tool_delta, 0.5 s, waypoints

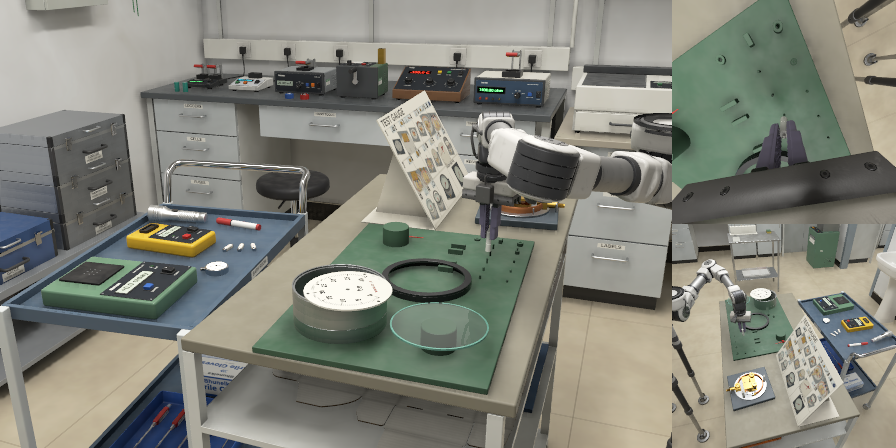R 312 551 1426, 0 100 0, 81 0 -58, 10. Base. Camera 632, -1 35 94, 100 2 0

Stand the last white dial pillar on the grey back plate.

R590494468500500500490 B500500500
